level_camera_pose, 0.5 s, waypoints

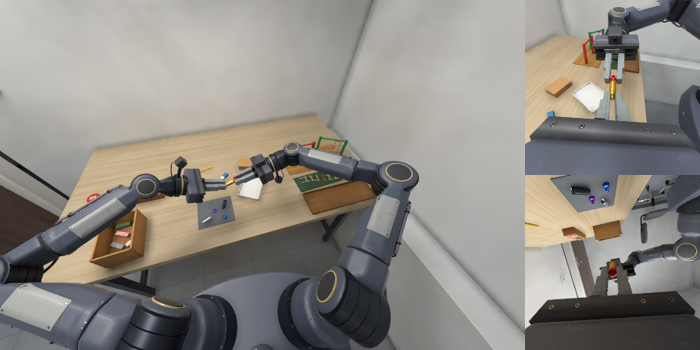R -89 485 398, -91 21 -37, 35 -13 -93, 15. L -141 488 376, 83 44 35, 39 0 -92, 9. Camera 675, 0 76 65, 100 0 0
R478621350409521463535487407015 L465622344583544535539500408009

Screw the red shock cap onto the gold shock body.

R478621350409521463494408462000 L464622344583544535539500408000
